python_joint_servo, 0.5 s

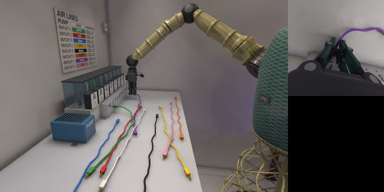R joints 136 32 -1 87 -30 -48 5, 776 -544 53, 0 0 -100, 15 99 0, 13. Torso joints 529. Base. Camera 689 629 379, 0 -96 -29, -100 0 1
arm.servo_j([2.369, 0.565, -0.023, 1.519, -0.527, -0.832, 0.096])
arm.gripper.move(0.013)
torso.move(0.529)
base.move(0.000, 0.000, 0.000)

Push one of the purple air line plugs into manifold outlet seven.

arm.servo_j([2.335, 0.559, -0.002, 1.469, -0.514, -0.852, 0.085])
arm.gripper.move(0.000)
